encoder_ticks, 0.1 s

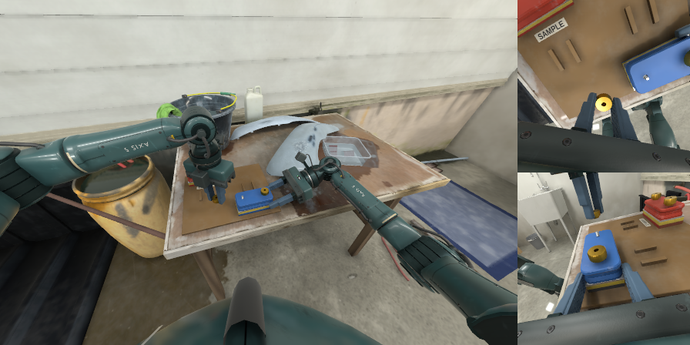R joints 41 27 -37 76 -68 83 -79, 477 -57 30, -23 92 -32, 97 24 0, 55. L joints 87 31 -83 103 -91 95 46, 440 94 80, -1 -1 -100, -43 -90 1, 24. Torso joints 247. Base. Camera 114 -5 435, 77 -4 -64, -5 -100 0
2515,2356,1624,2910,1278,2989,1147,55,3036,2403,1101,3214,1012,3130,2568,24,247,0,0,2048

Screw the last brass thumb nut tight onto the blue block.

2515,2357,1624,2910,1278,2989,1147,40,3047,2370,1112,3190,1021,3144,2880,10,247,0,0,2048
